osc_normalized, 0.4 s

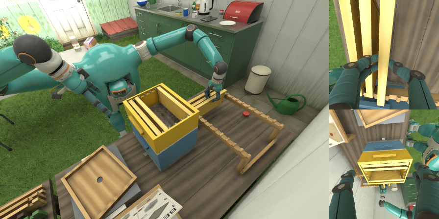R 459 -161 1185, 0 37 -93, -100 2 0, 126, tips 0 -75 146, 12 74 146, -12 74 147. L 501 452 875, -10 -1 -100, 100 0 -10, 15, tips 0 16 144, 12 -17 146, -12 -17 146. Base. Camera 949 -186 1528, -61 37 -70, 58 81 -8

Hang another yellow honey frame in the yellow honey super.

[0.000, 0.000, 0.000, 0.000, 0.000, 0.000, -1.00, 0.000, 0.000, 0.000, 0.000, 0.000, 0.000, 0.000, 0.000, 0.000, -0.004, -0.004, 0.448, 0.000, 0.000, 0.000, 0.99, 0.000, 0.000, 0.000, 0.000, 0.000, 0.000, 0.000, 0.000, 0.000, 0.000, 0.000, 0.000]
